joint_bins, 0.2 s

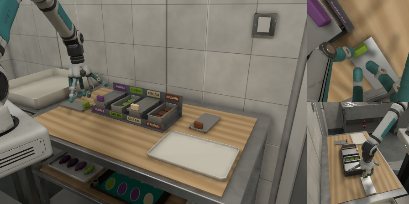R joints -39 39 93 -6 51 -61, 514 350 83, 3 -10 -99, -25 96 -10, 29, tips 0 -23 146, 112 -37 129, 13 19 146, -13 18 147, -113 -37 129. Torso joints 713. Base. Camera -31 -641 492, 65 65 -39, 70 -71 -2

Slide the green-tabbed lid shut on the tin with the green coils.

128 136 129 127 119 130 47 128 128 128 128 128 128 128 128 128 128 128 128 128 128 128 128 128 128 128
